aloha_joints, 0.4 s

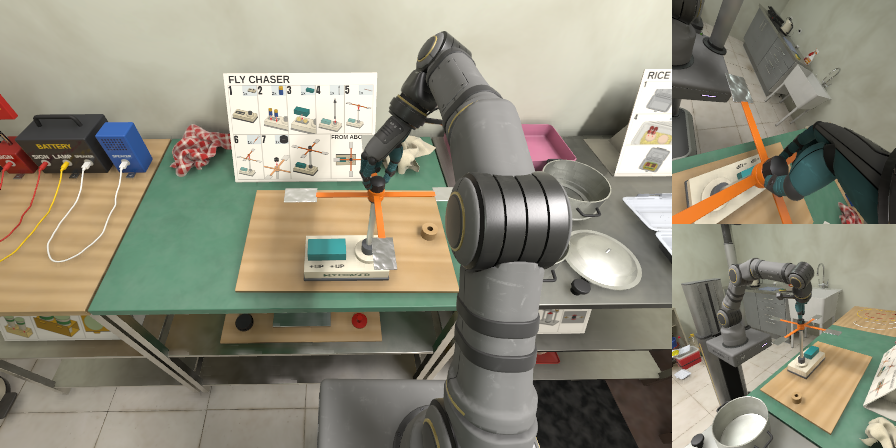R joints -4 29 -6 67 35 104 -120, 463 88 281, 0 0 -100, -51 86 0, 13, tips 13 22 104, 12 57 105, 5 37 60. Torso joints 551. Base. Head 1 50. Camera 17 160 698, 64 1 -77, 1 -100 0
[-0.070, 0.502, -0.101, 1.167, 0.605, 1.811, -2.086, 0.16, 0.013, 0.022, 0.104, 0.012, 0.057, 0.105, 0.005, 0.037, 0.060, 0.551, 0.000, 0.000, 0.000, 0.010, 0.880]

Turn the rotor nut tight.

[-0.099, 0.245, -0.172, 1.528, 0.698, 1.402, -1.681, 0.00, 0.014, 0.040, 0.100, 0.015, 0.040, 0.100, 0.005, 0.037, 0.056, 0.551, 0.000, 0.000, 0.000, 0.009, 0.880]
